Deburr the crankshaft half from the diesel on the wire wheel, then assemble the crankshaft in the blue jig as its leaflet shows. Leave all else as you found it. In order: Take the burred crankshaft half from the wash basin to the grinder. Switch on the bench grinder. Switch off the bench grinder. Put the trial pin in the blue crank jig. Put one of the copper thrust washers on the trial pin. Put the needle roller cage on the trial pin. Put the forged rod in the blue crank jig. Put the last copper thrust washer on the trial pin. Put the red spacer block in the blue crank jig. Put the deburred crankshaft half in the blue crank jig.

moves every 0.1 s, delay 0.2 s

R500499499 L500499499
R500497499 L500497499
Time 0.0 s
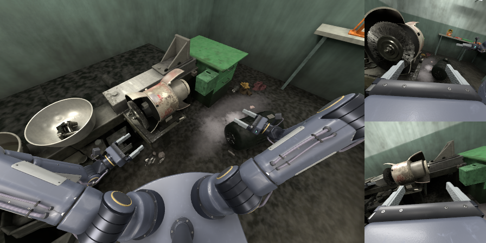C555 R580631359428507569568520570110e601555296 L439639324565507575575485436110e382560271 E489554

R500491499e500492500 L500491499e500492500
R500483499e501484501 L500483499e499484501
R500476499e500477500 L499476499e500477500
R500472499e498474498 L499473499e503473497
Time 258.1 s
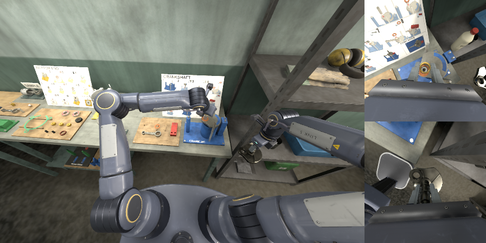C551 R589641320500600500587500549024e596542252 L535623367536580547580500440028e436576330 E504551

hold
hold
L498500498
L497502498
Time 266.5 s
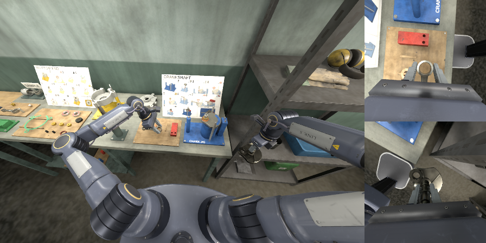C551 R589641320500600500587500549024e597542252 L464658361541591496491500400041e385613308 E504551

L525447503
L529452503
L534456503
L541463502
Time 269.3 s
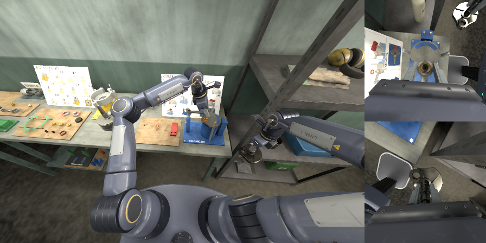C551 R589641320500600500587500549024e596542252 L534623365540591497492500400041e442590336 E504551

L498500498
L497503498
L497505499
L498505499
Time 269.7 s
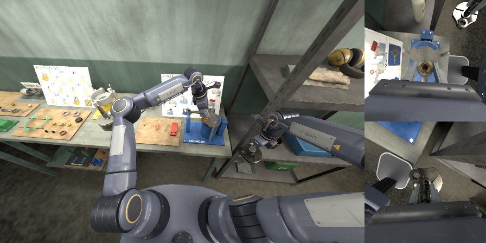C551 R589641320500600500587500549024e596542252 L534624365540591497492500400041e441590336 E504551

L499504499
L499504499
L498504499
L498505499
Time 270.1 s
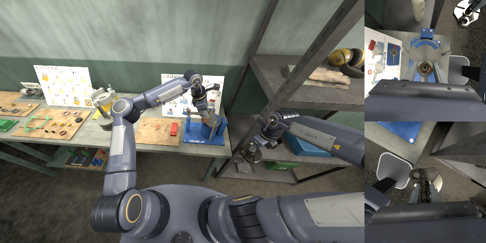C551 R589641320500600500587500549024e596542252 L534626365540591497492500400041e441591336 E504551

L498505499
L498504499
L499504499
L499504499
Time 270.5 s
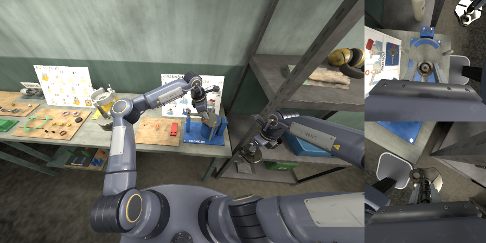C551 R589641320500600500587500549024e596542252 L534629365540591497492500400041e440592336 E504551

L499505498
L498504498
L499505499
L499504499
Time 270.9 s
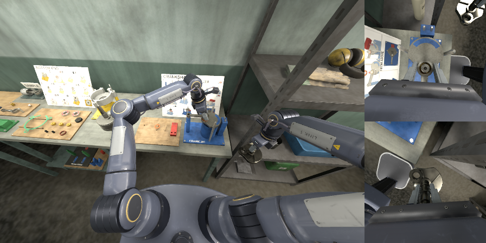C551 R589641320500600500587500549024e596542252 L534631365540591497492500400041e440593336 E504551

L499505499
L498504499
L498502499
hold
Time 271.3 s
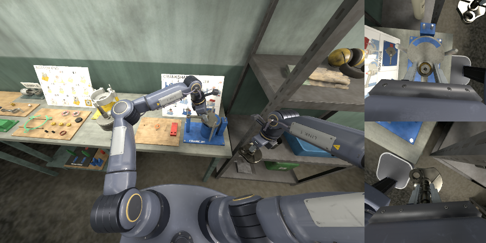C551 R589641320500600500587500549024e596542252 L534634365540591497492500400041e440594337 E504551

hold
L499500499500499500514
hold
hold
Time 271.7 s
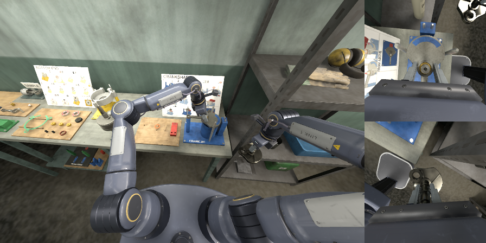C551 R589641320500600500587500549024e596542252 L534634365540591497492500400041e439594337 E504551

L498497499
L495487499
L491476499500500499497
L485472500501496499500e490489496
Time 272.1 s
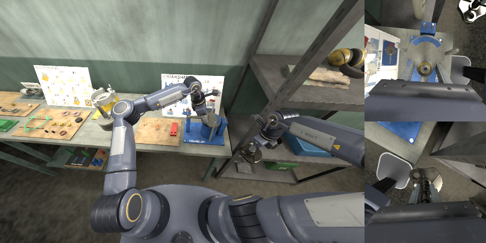C551 R589641320500600500587500549024e597542252 L534633365540592497493500400055e439594337 E504551

L480475501501491499500
L477485501502486498500
L477494500502483497500
L476500501502481497500
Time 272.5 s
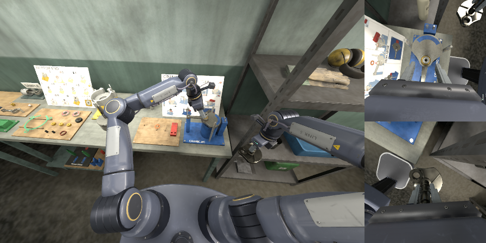C551 R589641320500600500587500549024e597542252 L528624366542591501501501400052e435590335 E504551

L475501501502481497500
L475501501502481498500
L475500501502481498500
L475500501502481497500
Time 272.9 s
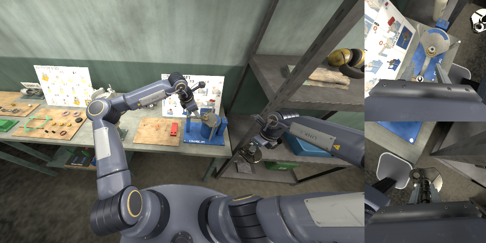C551 R589641320500600500587500549024e597542252 L519624366543589515527504404052e423586330 E504551

L475500501502482497500e478493486
L474500501503481498500e480492485
L474500501503481498500e482489484
L474500501502481497500
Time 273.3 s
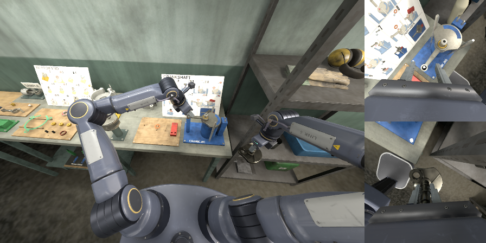C551 R589641320500600500587500549024e597542252 L509624367540587529552505415052e413582324 E504551

L474500501502481497500
L473503501502481498500
L471506501502481498500
L468510501502481497500
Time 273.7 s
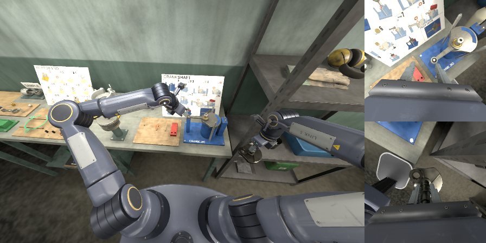C551 R589641320500600500587500549024e597542252 L498625368533584542573505432052e406577317 E504551

L466514502502482497500e485496484
L462519502503481498500e484500485
L459523503503481498500
L457528502502481497500
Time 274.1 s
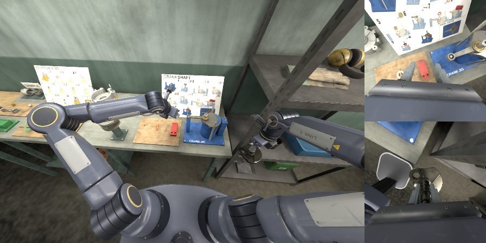C551 R589641320500600500587500549024e597542252 L487628369525582551587504451052e400573309 E504551

L455530503502481497500
L454533503502481498500e482513490
L456534503502483498500e483518493
L467534503501487498500e487520499
